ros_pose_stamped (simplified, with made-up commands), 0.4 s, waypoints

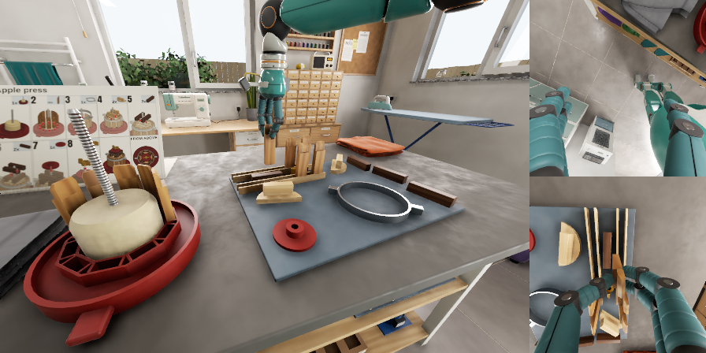R 531 -405 969, 6 -1 -100, 95 -31 6, 8, tips 0 -13 145, 12 13 146, -12 12 146. L 275 391 1181, 0 0 -100, 0 -100 0, 126, tips 0 75 145, 12 -74 147, -12 -74 147. Base. Head -42 26. Camera 176 -62 1071, 67 -61 -44, -67 -74 0
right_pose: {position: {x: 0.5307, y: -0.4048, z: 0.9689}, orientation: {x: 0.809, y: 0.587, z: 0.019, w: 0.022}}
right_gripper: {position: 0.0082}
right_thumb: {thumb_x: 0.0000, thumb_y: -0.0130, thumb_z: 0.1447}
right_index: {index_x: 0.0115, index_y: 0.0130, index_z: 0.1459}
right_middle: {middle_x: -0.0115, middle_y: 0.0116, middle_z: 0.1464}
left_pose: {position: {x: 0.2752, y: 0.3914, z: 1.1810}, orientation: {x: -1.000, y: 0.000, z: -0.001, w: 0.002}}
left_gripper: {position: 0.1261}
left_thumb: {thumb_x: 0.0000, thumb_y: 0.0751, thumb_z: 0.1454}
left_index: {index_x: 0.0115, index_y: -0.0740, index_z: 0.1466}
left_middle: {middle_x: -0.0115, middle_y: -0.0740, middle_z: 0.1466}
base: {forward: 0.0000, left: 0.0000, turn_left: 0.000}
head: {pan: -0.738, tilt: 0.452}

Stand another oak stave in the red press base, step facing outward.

right_pose: {position: {x: 0.5005, y: -0.2790, z: 1.0169}, orientation: {x: 0.646, y: 0.762, z: 0.020, w: 0.017}}
right_gripper: {position: 0.0000}
right_thumb: {thumb_x: 0.0000, thumb_y: 0.0060, thumb_z: 0.1358}
right_index: {index_x: 0.0115, index_y: -0.0012, index_z: 0.1394}
right_middle: {middle_x: -0.0115, middle_y: -0.0047, middle_z: 0.1388}
left_pose: {position: {x: 0.2753, y: 0.3916, z: 1.1808}, orientation: {x: -1.000, y: 0.000, z: -0.001, w: 0.002}}
base: {forward: 0.0000, left: 0.0001, turn_left: 0.000}
head: {pan: -0.737, tilt: 0.452}
